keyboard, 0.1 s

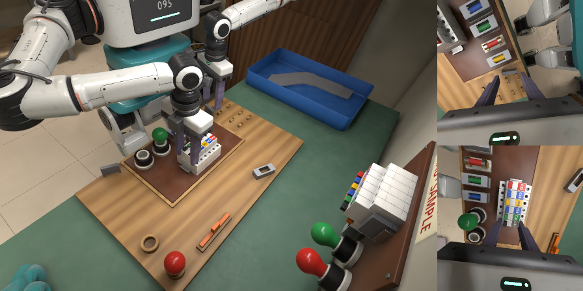R -46 530 443, 0 100 0, 77 0 -63, 44. L 18 538 704, 0 100 0, -59 0 81, 60. Base. Camera 613, 6 74 67, 100 -8 0

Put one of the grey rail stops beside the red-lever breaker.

R> r1 x10 L> f1
